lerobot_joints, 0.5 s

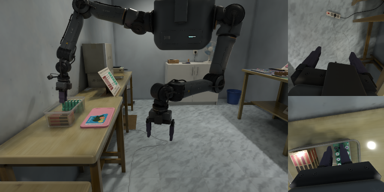R joints -44 118 -30 93 -13 7 0, 279 -689 92, 6 -16 -99, -93 -36 0, 26. L joints 7 -6 -38 86 -4 -96 42, 390 -37 14, 0 0 -100, 0 -100 0, 94. Torso joints 440. Base. Camera 1043 107 408, -91 -30 -29, -31 95 -1
{"right_j1.pos": -44.0, "right_j2.pos": 117.7, "right_j3.pos": -29.5, "right_j4.pos": 92.5, "right_j5.pos": -12.5, "right_j6.pos": 7.4, "right_j7.pos": -0.2, "right_grip.pos": 28, "left_j1.pos": 7.5, "left_j2.pos": -6.4, "left_j3.pos": -37.5, "left_j4.pos": 86.5, "left_j5.pos": -4.1, "left_j6.pos": -96.3, "left_j7.pos": 42.0, "left_grip.pos": 100, "t1.pos": 439.9, "forward.pos": 0.0, "left.pos": 0.0, "turn_left.pos": 0.0}

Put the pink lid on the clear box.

{"right_j1.pos": -31.3, "right_j2.pos": 126.2, "right_j3.pos": -41.1, "right_j4.pos": 99.3, "right_j5.pos": -11.4, "right_j6.pos": 18.6, "right_j7.pos": 2.3, "right_grip.pos": 24, "left_j1.pos": 7.4, "left_j2.pos": -6.3, "left_j3.pos": -37.5, "left_j4.pos": 86.6, "left_j5.pos": -4.1, "left_j6.pos": -96.3, "left_j7.pos": 42.0, "left_grip.pos": 100, "t1.pos": 439.6, "forward.pos": 0.0, "left.pos": -0.1, "turn_left.pos": 0.0}
